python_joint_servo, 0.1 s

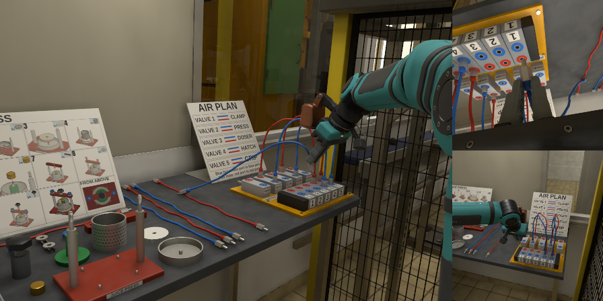R joints 57 4 94 28 63 -57, 531 -547 161, 54 -6 -84, 14 99 1, 11. Base. Camera 99 385 402, 61 -76 -22, -78 -63 4
arm.servo_j([0.989, 0.068, 1.637, 0.483, 1.093, -1.001])
arm.gripper.move(0.011)
base.move(0.000, 0.000, 0.000)

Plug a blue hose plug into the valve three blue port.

arm.servo_j([1.067, 0.093, 1.676, 0.717, 1.002, -1.213])
arm.gripper.move(0.000)
